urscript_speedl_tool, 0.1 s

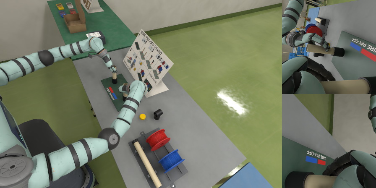R -31 741 595, 12 87 47, -96 -1 26, 24, tips 12 20 105, 18 56 105, 4 56 105. L -116 700 746, 41 88 23, -50 1 86, 24, tips 12 -19 105, 17 -56 106, 4 -55 106. Base. Camera 833, 7 78 62, 100 -9 0

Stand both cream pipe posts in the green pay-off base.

speedl(in_tool([0.000, 0.000, 0.000, 0.00, 0.00, 0.00]), a=5) # right
rq_move(173) # right
set_thumb([0.005, -0.013, 0.004]) # right
set_index([0.001, 0.016, 0.003]) # right
set_middle([0.000, 0.000, 0.000]) # right
speedl(in_tool([0.000, 0.000, 0.000, 0.00, 0.00, 0.00]), a=5) # left
rq_move(171) # left
set_thumb([-0.004, 0.013, 0.003]) # left
set_index([0.000, 0.000, 0.000]) # left
set_middle([0.000, -0.013, 0.001]) # left
set_base([0.000, 0.000, 0.00])
